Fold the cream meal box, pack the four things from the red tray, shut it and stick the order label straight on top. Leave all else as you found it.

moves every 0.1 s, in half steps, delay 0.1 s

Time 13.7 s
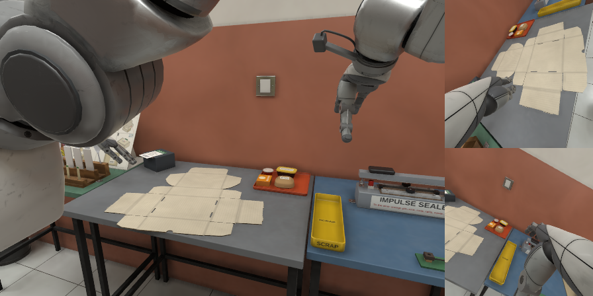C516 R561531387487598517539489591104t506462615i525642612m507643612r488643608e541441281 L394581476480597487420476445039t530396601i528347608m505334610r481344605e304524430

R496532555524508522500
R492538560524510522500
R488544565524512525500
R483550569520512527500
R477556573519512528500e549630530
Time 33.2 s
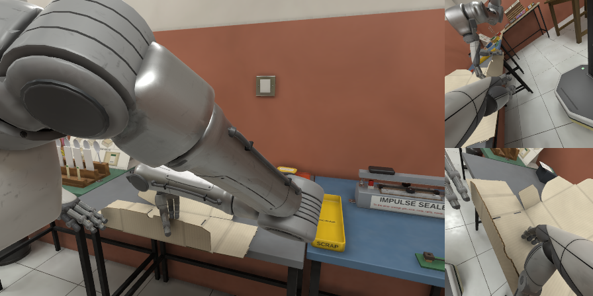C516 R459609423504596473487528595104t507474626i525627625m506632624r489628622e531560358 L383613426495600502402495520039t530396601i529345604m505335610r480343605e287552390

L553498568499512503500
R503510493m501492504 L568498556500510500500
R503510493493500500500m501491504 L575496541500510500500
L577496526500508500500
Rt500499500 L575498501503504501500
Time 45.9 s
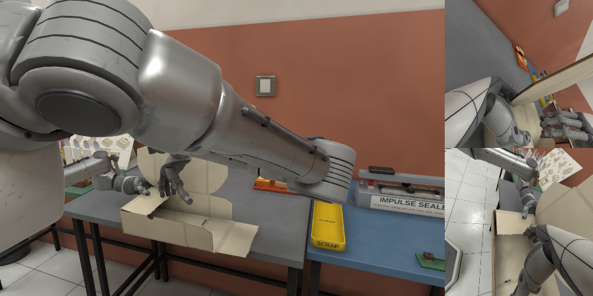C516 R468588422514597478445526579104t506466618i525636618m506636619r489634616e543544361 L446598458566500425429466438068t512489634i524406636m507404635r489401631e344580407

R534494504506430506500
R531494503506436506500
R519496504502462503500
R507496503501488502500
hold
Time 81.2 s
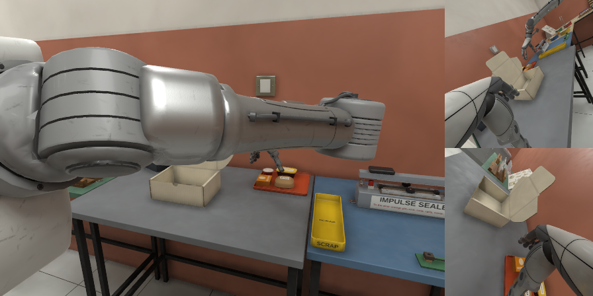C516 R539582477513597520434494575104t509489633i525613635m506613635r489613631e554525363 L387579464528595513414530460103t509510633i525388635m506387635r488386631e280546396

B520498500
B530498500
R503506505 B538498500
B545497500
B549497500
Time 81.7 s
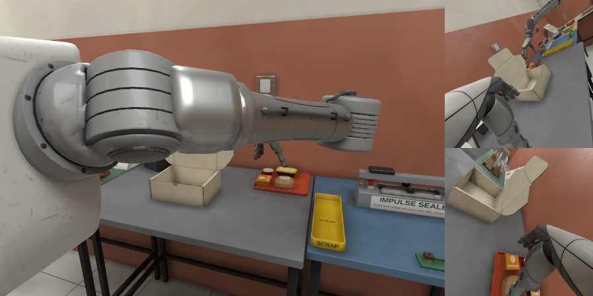C516 R545582491513597520434494575104t509489633i525613635m506613635r489613631e559525374 L393580477528595513414530460103t509510633i525388635m506387635r488386631e285546408

B550497500
L499496496 B547497500
B543497500
B537497500
B528498500
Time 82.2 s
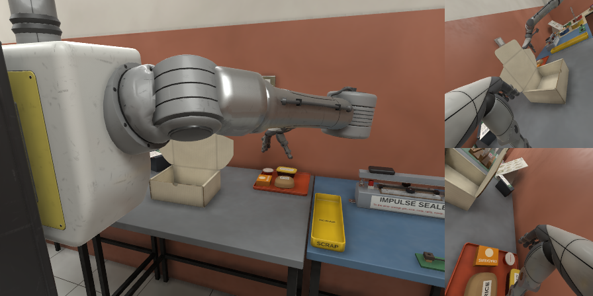C516 R556582514513597519434494575104t509489633i525613635m506613635r489613631e570525397 L404579501527595512413530460103t509510633i525388635m506387635r488386631e296546431

B518499501
hold
hold
hold
hold
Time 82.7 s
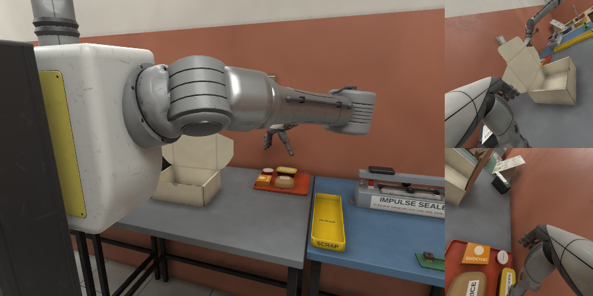C516 R558581519513597520434494575104t509489633i525613635m506613635r489613631e574525405 L406579506528595513414530460103t509510633i525388635m506387635r488386631e299546438

hold
hold
hold
hold
hold
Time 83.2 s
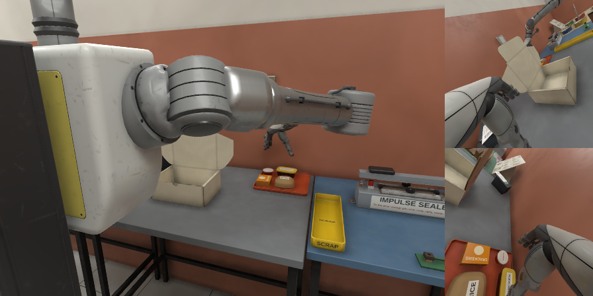C516 R558582520513597520434494575104t509489633i525613635m506613635r489613631e574525405 L406579506528595513414530460103t509510633i525388635m506387635r488386631e299546439

hold
R475526538t501504501i500498501m500498500r500499500
R453556574t501507501i500495501m500495500r500495500
R457580565t502510501i500492501m500492500r500492500
R478586532t502510500i500491500m500490500r500490500
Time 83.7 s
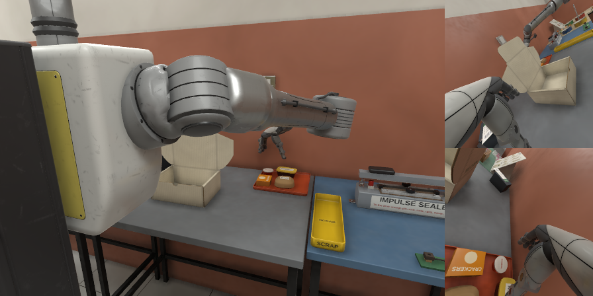C516 R552590530513597519434494575098t510495634i525608636m506609635r489610631e567529414 L406579506527595513414530460103t509510633i525388635m506387635r488386631e299546439

R492556506t502510500i500490500m500489500r500490500
R498516497t502510500i500491499m500489500r500489500
Rt501504500i500490500m500489500r500489500
Rt501504500i500497500m500495500r500495500
Rt501503500i500496500m500496500r500496500
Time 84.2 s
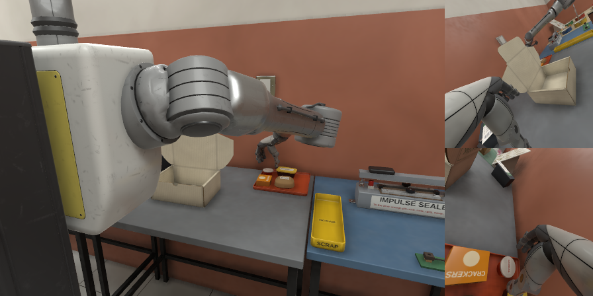C516 R550600532513597520434494575068t512508634i525593636m506592635r489592631e562536419 L406579506527595513414530460103t509510633i525388635m506387635r488386631e299546439

hold
R502500499t500506500i500496500m500497500
R502500499t500501500i500499500m500499500
hold
Rm500501500
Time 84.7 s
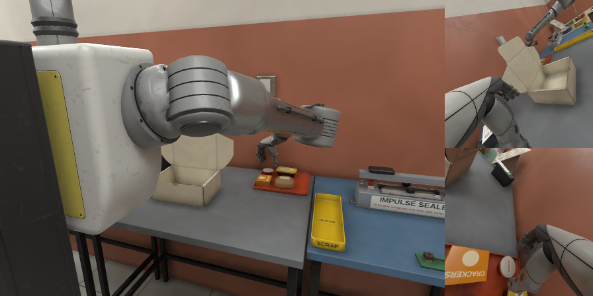C516 R550600533513597520434494575061t512512634i525590636m506589635r489590631e561536419 L406579506528595513414530460103t509510633i525388635m506387635r488386631e299546439

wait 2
R501510497
R499522496
R499528496
R499526496499498498500
R499514496
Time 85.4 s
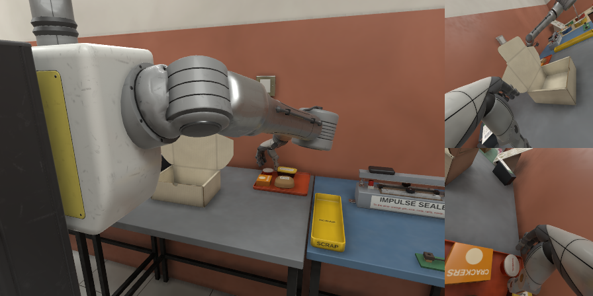C516 R550604532513597520434494575062t512512634i525590636m506590635r489590631e560538419 L406579506528595513414530460103t509510633i525388635m506387635r488386631e299546439

R501502497500500500500
hold
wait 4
R499496496
hold
hold
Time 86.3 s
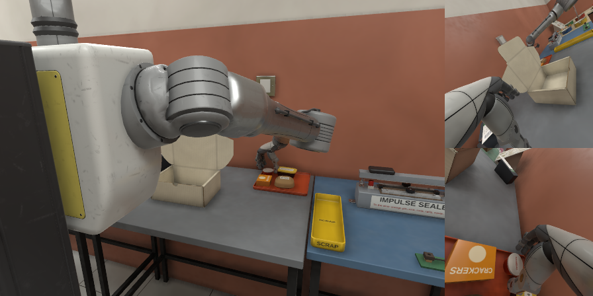C516 R550606532513597519434494575062t512512634i525590636m506590635r489590631e559539420 L406579506528595513414530460103t509510633i525388635m506387635r488386631e299546439

hold
R501512497t501503500i500497500m500496500r500497500
R499522498t501507500i500493500m500493500r500493500e486508512
R498516497t502510500i500490500m500490500r500490500
R499504496t502511500i500489500m500490500r500489500
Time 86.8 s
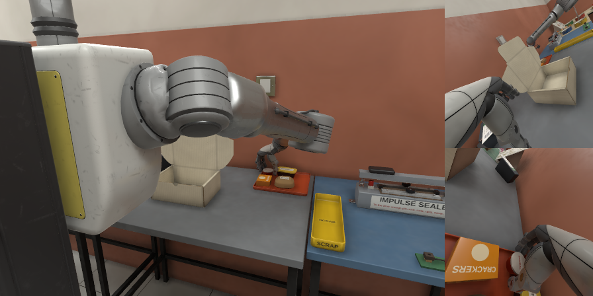C516 R550609532513597519434494575052t513516634i525585636m506585635r489585631e558540420 L406579506528595513414530460103t509510633i525388635m506387635r488386631e299546439

Rt500502500i500499500m501500500r500495500
Rt500503499i500496499m500499499r500495500
Rt500507499i499496499m500497499
Rt500505499m500497499
Rt500505499i500495499m500496499r500498500
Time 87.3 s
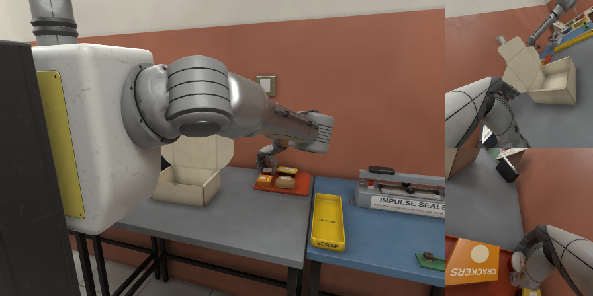C516 R550610532513597519434494575040t514524634i525580635m506580635r489575631e558540420 L406579506528595513414530460103t509510633i525388635m506387635r488386631e299546439

R501494497t500506499i500494499m500495499r500498500
R501476497t500507499i500494499
R501452497t500508499
R501424497t500509499m500495500r500499500
R501414497t500509498m500495499
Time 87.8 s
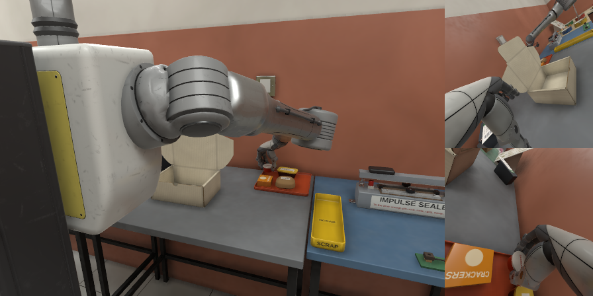C516 R550603532514597519434495575036t514525634i525576635m507578635r489573631e560538420 L406579506528595513414530460103t509510633i525388635m506387635r488386631e299546439

R499444496t500509498i500495500m500494499r500498500
R499480498t500509498
Rt499509498i499494499
Rt499509499
R499498496t499509498
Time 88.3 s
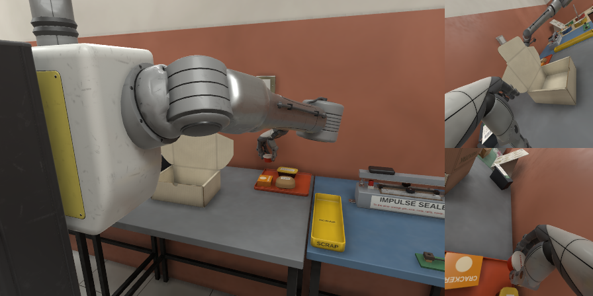C516 R550593533513597519434495575035t515526634i525576635m507578636r489571631e563532419 L406579506528595513414530460103t509510633i525388635m506387635r488386631e299546439

Rt499510498
R490494471500498500500t499510498e517494482
R471488423500492500500t499510498i500496499e549486441
R457482389500486500500t499510498
R452480378501486502500t499510498
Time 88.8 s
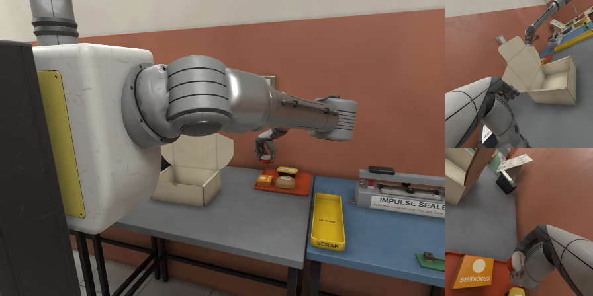C516 R546592522513597520431495572035t514525634i525576635m507577636r489571631e568531412 L406579506528595513414530460103t509510633i525388635m506387635r488386631e299546439

R451482379499486503500t499510498
R450484382498484501500t499510498
R449484383498484501500t499510498
R449482383498486501500t499510498
R445482385498486501500t499510498
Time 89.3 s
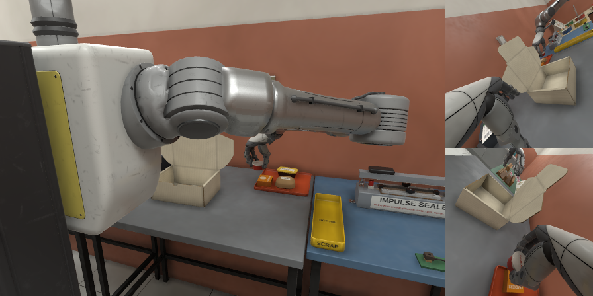C516 R533587490511597522422494562035t514525634i525576635m507577636r489571631e582527387 L406579506528595513414530460103t509510633i525388635m506387635r488386631e299546439

R437484391497484502500t499510498e515478447
R421486425497482502500t499510498e504490485
R402492476498480501500t499510498e489516538
R392498521498480501500t499510498
R393498549498482501500t499510498
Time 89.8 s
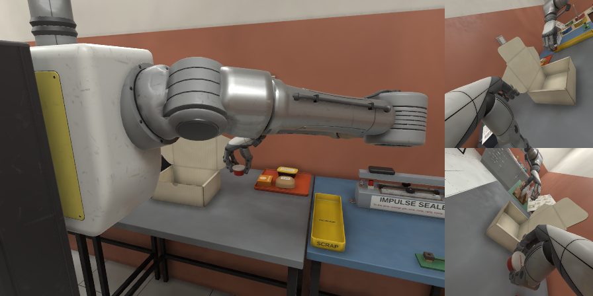C516 R511584472507597523413495549035t514525634i525576635m507577636r489571631e584525379 L406579506527595513414530460103t509510633i525388635m506387635r488386631e299546439

R397498559501484502500t499510498
R400500559501484502500t498510498
R402500558500484500500t498510498
R402498558501486502500t498510498
R409508558503486501500t498510498
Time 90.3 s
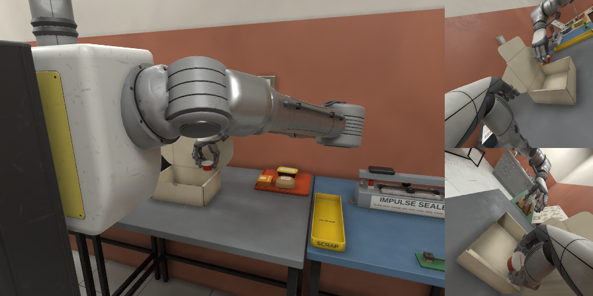C516 R483584489503597522406495535035t514525634i525576635m507577636r489571631e571534407 L406579506527595513414530460103t509510633i525388635m506387635r488386631e299546439

R424526553503488501500t498510498
R451548538501492502500t498510498
R484568523t498510498
R504576509t498510498
R508574502t498510498
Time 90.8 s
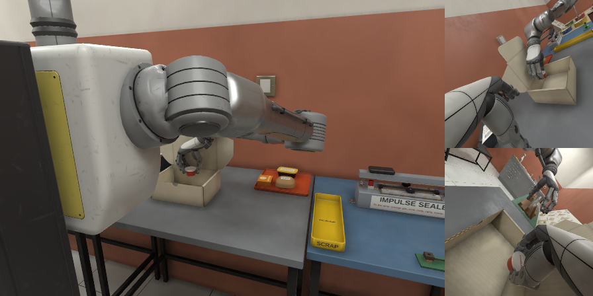C516 R469597500501597523404495527035t514525634i525576635m507577636r489571631e556541423 L406579506528595513414530460103t509510633i525388635m506387635r488386631e299546439

R504562499t498510498
R501548497t498510498
R501528497t498510498
R503510498t498510498m500494498
Rt498510498
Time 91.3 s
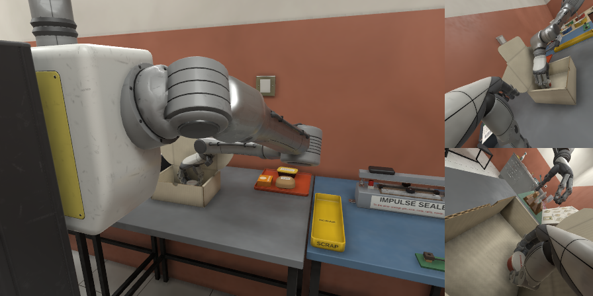C516 R469610501501597523404494528035t514525634i525576635m507577636r489571631e553550421 L406579506528595513414530460103t509510633i525388635m506387635r488386631e299546439

Rt498510498
Rt498510498
Rt498510498i500496500
Rt498510498
Rt497510498
Rt497510498
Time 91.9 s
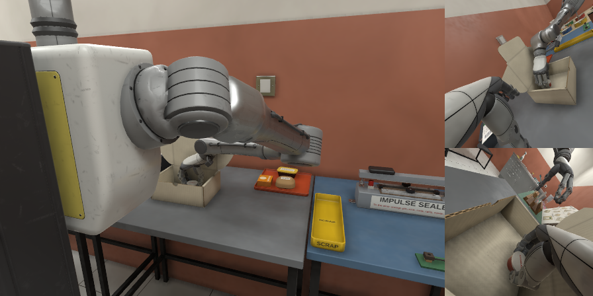C516 R469610501501597523404494528035t514525634i525576635m507577635r489571631e553550421 L406579506528595513414530460103t509510633i525388635m506387635r488386631e299546439

Rt497510498
Rt497510498
Rt497510498
Rt498507499i500497500m500496499
Rt499502500i500499500m500499500
Rt500499500i500501500m500501500
Rr500501500
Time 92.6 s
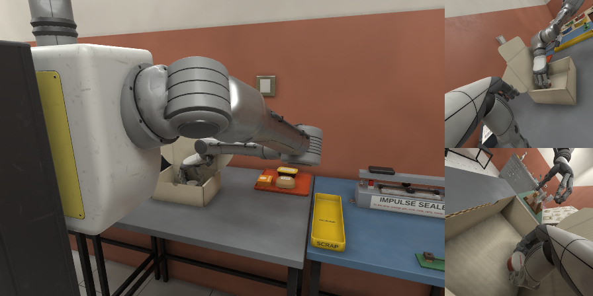C516 R469610501501597523404494528037t514524634i526576636m507578636r489571631e553550421 L406579506528595513414530460103t509510633i525388635m506387635r488386631e299546439

Ri500501500m500501500r500502500
Rt500499500i500501500
Rt500497500i500503500m500503500r500504500
Rt499493500i500508500m500507500r500508500
Rt499493500i499508500r500512500
Rt499496500r500510500
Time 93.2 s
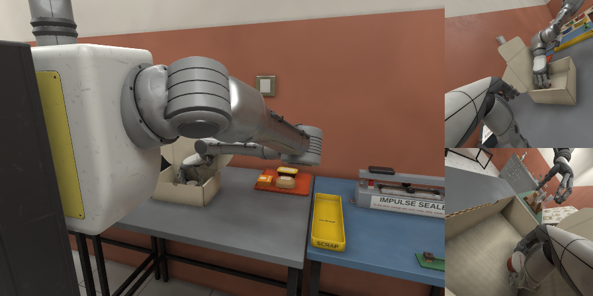C516 R469610501501597523404494528045t514520634i526580636m507582636r489576632e553550421 L406579506528595513414530460103t509510633i525388635m506387635r488386631e299546439

hold
Rm499500500
hold
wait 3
R503492498
R502462496e508470509
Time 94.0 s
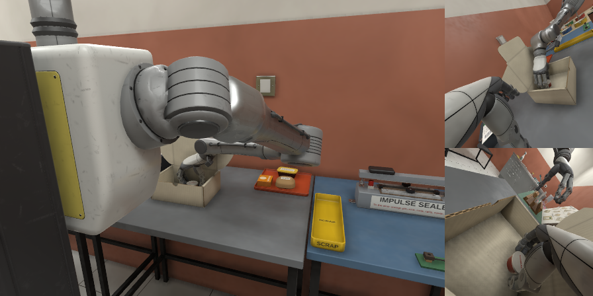C516 R469610501501597523404494528054t513516634i525586636m506586636r489586631e553550421 L406579506528595513414530460103t509510633i525388635m506387635r488386631e299546439

R501426497e513452513
R499400498
R501394497
R501430497
hold
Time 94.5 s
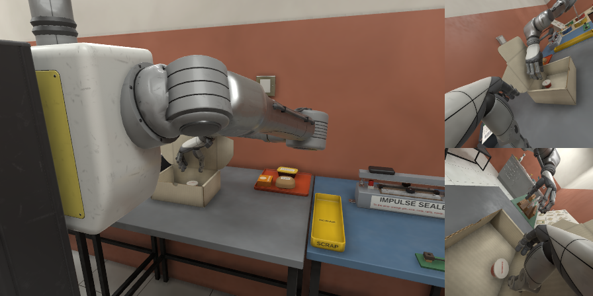C516 R470591500501597524404494528054t513516634i525586636m506586636r489586631e557538423 L406579506528595513414530460103t509510633i525388635m506387635r488386631e299546439

hold
hold
hold
hold
R547494466503502498500t499497500i500503500m500503500r500503500
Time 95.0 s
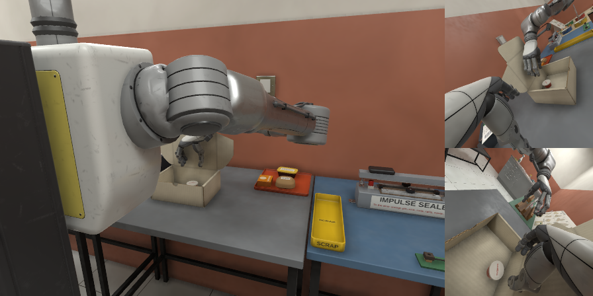C516 R470588501501597523404494528054t513516634i525586636m506586636r489586631e557536423 L406579506528595513414530460103t509510633i525388635m506387635r488386631e299546439

R595490437507506496500t499493500i500507500m500506500r500507500
R615488424508508497500t498490500i500509500m500509500r500509500
R612490423506508498500t498489500i500510500m500510500r500511500
R612492426505508497500t498489500i500510500m500511500r500511500
R612492433506508494500t498489500i500511500m500511500r500511500
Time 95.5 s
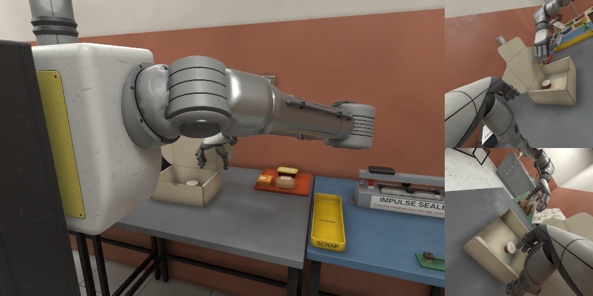C516 R495585484505596529406495533077t511505634i525597636m506597636r489598632e574533402 L406579506528595513414530460103t509510633i525388635m506387635r488386631e299546439

R617494456506508494500t498490500i500510500m500510500r500510500
R623496486505508497500m500506499
R615498529505508497500
R605502567505508497500
R595504588505506497500
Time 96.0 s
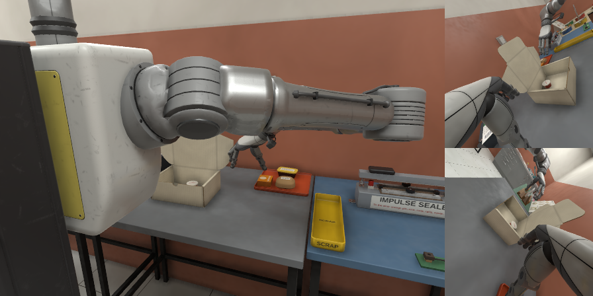C516 R526584482510593534408496539100t509493634i525609636m506609635r489610632e584523380 L406579506528595513414530460103t509510633i525388635m506387635r488386631e299546439

R589504594504506495500e483502554
R586504594504506495500e479506562
R588504593505506497500e473512568
R588504593507506496500
R586504594507506496500
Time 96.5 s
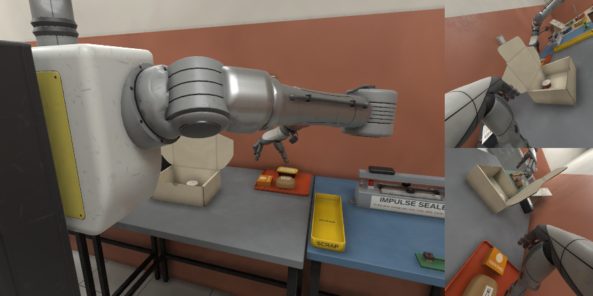C516 R551586509514592537410496544100t509493634i525609636m506609635r489610632e579524394 L406579506527595513414530460103t509510633i525388635m506387635r488386631e299546439

R583514589504506495500
R575528580504506495500
R550554553
R523572523502502496500
R506550506
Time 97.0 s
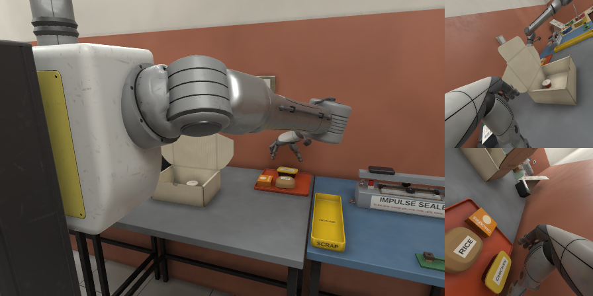C516 R570596529517590539412496547100t509493634i525609636m506609635r489610632e565532416 L406579506527595513414530460103t509510633i525388635m506387635r488386631e299546439

R501518497
hold
hold
hold
hold
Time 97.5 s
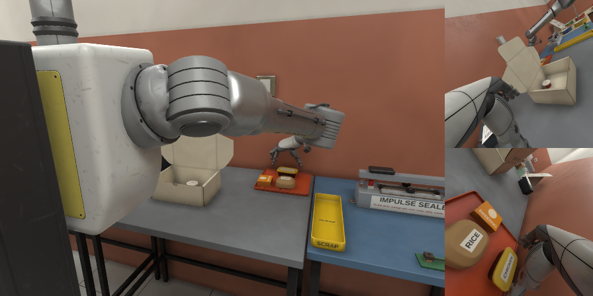C516 R570600530518590540412497548100t509493634i525609636m506609635r489610632e562536418 L406579506528595513414530460103t509510633i525388635m506387635r488386631e299546439

R497498499
hold
hold
hold
R503524493500498500500
R505546489500496500500
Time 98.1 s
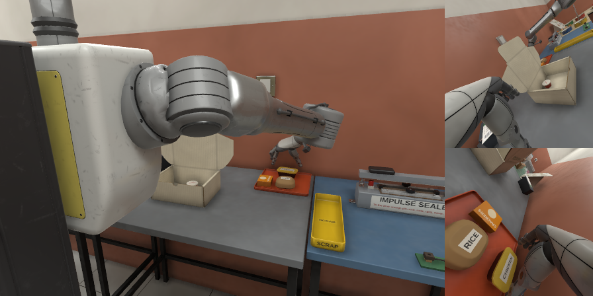C516 R570600530518590540412497548100t509493634i525609636m506609635r489610632e562536418 L406579506528595513414530460103t509510633i525388635m506387635r488386631e299546439

R503534491
R501510494
hold
hold
hold
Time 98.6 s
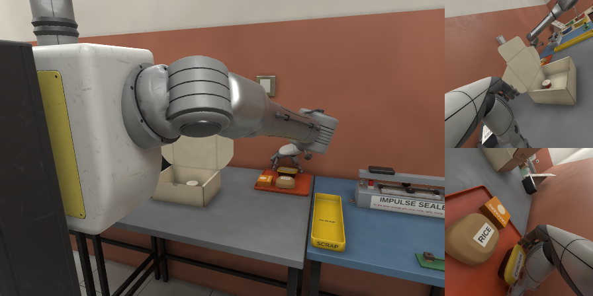C516 R571607529518590540411497546100t509493634i525609636m506609635r489610632e559539420 L406579506528595513414530460103t509510633i525388635m506387635r488386631e299546439

hold
R498510497t500502500m500496501r500498500
R498520497t501506500i500496500m500492501r500494500
R498514497t501509500i500493499m500490500r500491500
Rt502510500i500491499m500490500r500490500
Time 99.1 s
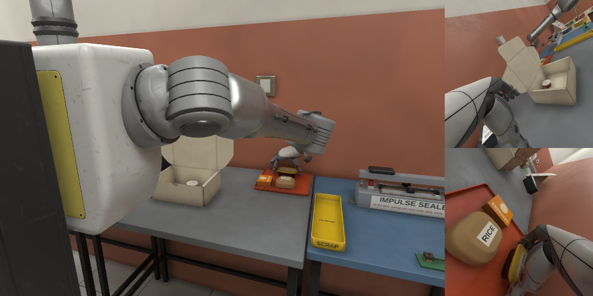C516 R571610529517590540411497546091t510497634i525606636m506603636r489606632e558540421 L406579506528595513414530460103t509510633i525388635m506387635r488386631e299546439

Rt501504499i500492499m500496499r500496500
Rt500497500i500496500m500501500r500496500
Rt500501500i500499500m500499500r500501500
Rt500508501i500498501m500498500r500500499
Rt501515501i500495501m500496500r500499500
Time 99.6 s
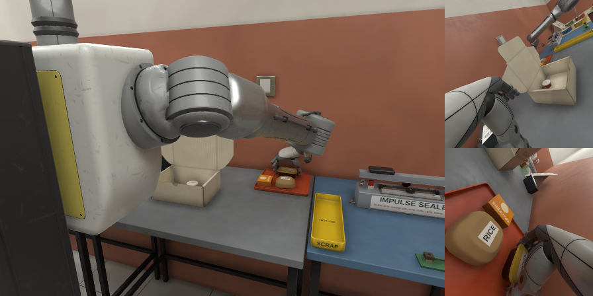C516 R571610529518590540411497546081t510501634i525597635m506599635r489599632e558541421 L406579506528595513414530460103t509510633i525388635m506387635r488386631e299546439

R499498496t500516500i500493500m500494499
Rt500514500i500492500r500497500
R499494496t500513500e495492511
R501474497t500513500m500494500e505482504
R501450497t500513500i499494500r500497500e517476493
R498426497t500513500e523470487
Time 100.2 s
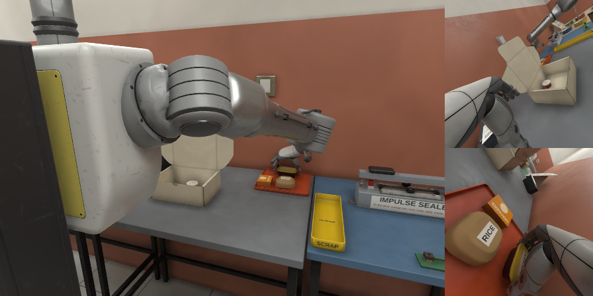C516 R571608529518590540411497546077t511504634i525596636m506598635r489599631e559539421 L406579506528595513414530460103t509510633i525388635m506387635r488386631e299546439

R499414496t499513500e524460489
R499442496t499513500
Rt499513500
Rt499513500
R499498498t499513500
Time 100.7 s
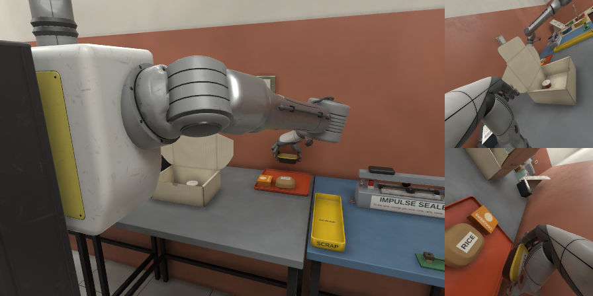C516 R571594529518590540411497546077t511504634i525595635m506598635r489599631e565532417 L406579506528595513414530460103t509510633i525388635m506387635r488386631e299546439

R496494493t499513500
R477490472502508499500t499513500
R451488448502518499500t499513500
R439488433500522500500t499513500
R427486423501526502500t499513500
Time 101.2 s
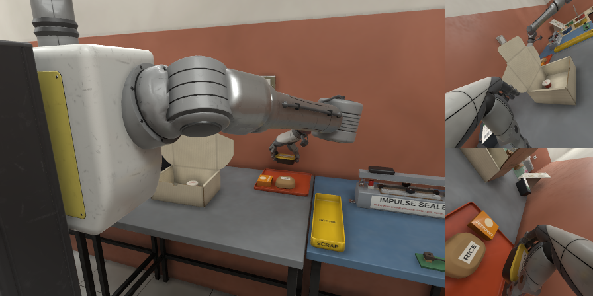C516 R566593524521590539415498552077t511504634i525595635m506598635r489599631e572530408 L406579506528595513414530460103t509510633i525388635m506387635r488386631e299546439

R413486416499528503500t499513500
R403486411499530503500t498513500
R403484408501532502500t498513500
R406484409501532502500t498513500
R410482411501532502500t498513500
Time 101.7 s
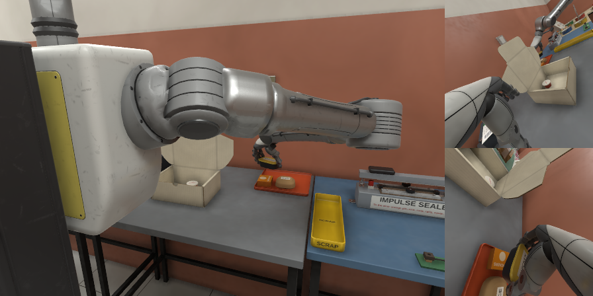C516 R543589500531590531432498573077t511504634i525595635m506598635r489599631e581531387 L406579506528595513414530460103t509510633i525388635m506387635r488386631e299546439

R409482414500534500500t498513500
R405484419500536500500t498513500r501497500
R396488437500542500500t498513500
R386490463497550499500t498513500
R382494496497554499500t498513500
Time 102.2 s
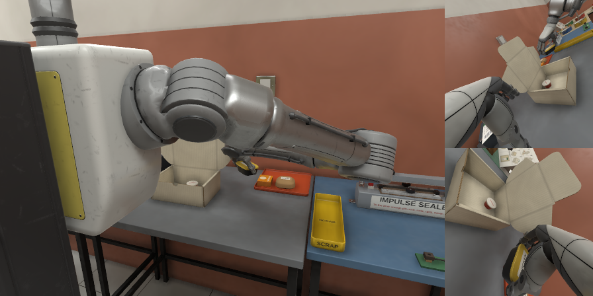C516 R517585478538590521460495591077t511504634i525595635m506598635r489598631e575548387 L406579506527595513414530460103t509510633i525388635m506387635r488386631e299546439

R384498524497554499500t498513500
R397500533498548497500t498513500
R413500529498540497500t498513500e388510603
R423500525497536499500t497513500e434420614
R426510525500536500500t497513500e448358624
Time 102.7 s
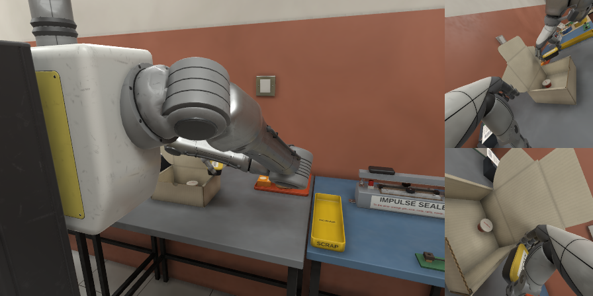C516 R489585482543590501505497600077t511504634i525595635m506598635r489598631e544563420 L406579506527595513414530460103t509510633i525388635m506387635r488386631e299546439

R430526528500540500500t497513500e426370609
R454548518500530500500t497513500e438412570
R491566501t497513500e475446531
R512574492t497513500e494464513
R514572493t497513500e491484508
